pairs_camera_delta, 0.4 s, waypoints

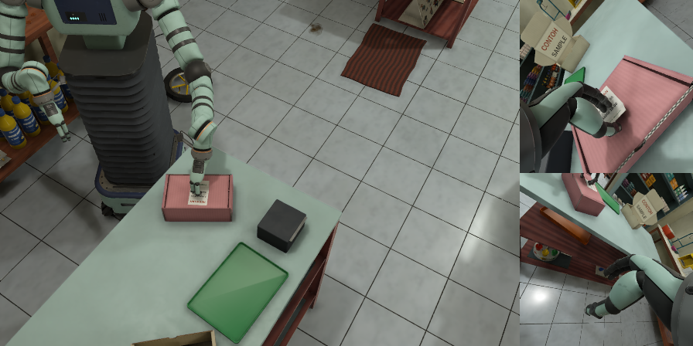R -657 -141 1630, -5 54 84, 49 74 -45, 60, tips 13 3 104, 18 76 105, 4 75 105. L -197 41 1565, 0 50 87, 13 -86 50, 30, tips 13 -18 104, 18 -60 105, 3 -61 105. Base. Camera 2180, 2 -59 -80

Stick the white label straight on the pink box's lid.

R: position x=+0 y=-1 z=+0 grip=-1 thumb thumb_x=-1 thumb_y=-1 thumb_z=+0 index index_x=+0 index_y=+0 index_z=+0 middle middle_x=+0 middle_y=+0 middle_z=+0 | L: position x=+1 y=-6 z=+3 rotation rx=+0.9 ry=+0.0 rz=+0.0 grip=+20 thumb thumb_x=+0 thumb_y=+9 thumb_z=+0 index index_x=-1 index_y=-13 index_z=+1 middle middle_x=+0 middle_y=-10 middle_z=+0 | base forward=+0 left=+0 turn_left=+0.0
